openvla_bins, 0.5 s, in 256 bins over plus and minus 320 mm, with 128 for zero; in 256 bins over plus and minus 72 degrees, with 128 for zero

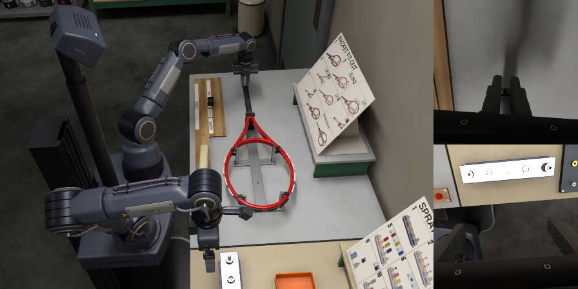R -18 248 994, 2 70 72, 5 72 -70, 110. L 131 -280 1877, 3 70 72, 100 -6 1, 11. Base. Camera 1231, -3 -70 -72

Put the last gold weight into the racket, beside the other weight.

128 128 128 128 128 128 255 122 127 113 128 127 127 107 128 128 128
